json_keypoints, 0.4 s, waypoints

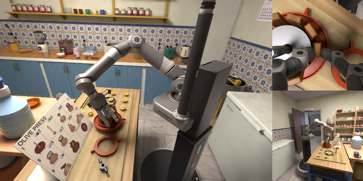R 321 407 154, -16 -39 -91, -97 24 7, 7, tips 0 -17 175, 30 106 172, 0 14 178, -30 94 177. Base. Camera -356 738 758, 66 -56 -49, -63 -77 3
{"arm": {"points": [340.3, 453.6, 262.5, 334.4, 403.6, 152.8, 307.9, 410.1, 154.6], "thumb": [0.0, -16.8, 175.4], "index": [30.3, 105.9, 171.7], "middle": [0.0, 13.9, 177.8], "ring": [-30.3, 94.5, 176.7]}, "base": [0.0, 0.0, 0.000]}

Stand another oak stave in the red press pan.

{"arm": {"points": [341.4, 453.0, 283.5, 340.0, 401.9, 173.5, 304.6, 410.6, 175.9], "thumb": [0.0, -20.8, 175.6], "index": [30.3, 105.9, 171.4], "middle": [0.0, 19.4, 178.1], "ring": [-30.3, 96.5, 175.7]}, "base": [0.2, 0.0, 0.000]}
